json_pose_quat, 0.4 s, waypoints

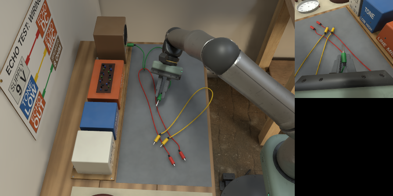R 505 -256 56, 22 68 -70, 95 -31 0, 14. Camera 490 458 1013, 5 -59 -81, -100 -6 -3
{"arm": {"position": [0.505, -0.256, 0.056], "rotation": [0.229, -0.746, -0.540, -0.316], "gripper": 0.014}}

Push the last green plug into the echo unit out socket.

{"arm": {"position": [0.528, -0.304, 0.068], "rotation": [0.147, -0.850, -0.356, -0.359], "gripper": 0.000}}
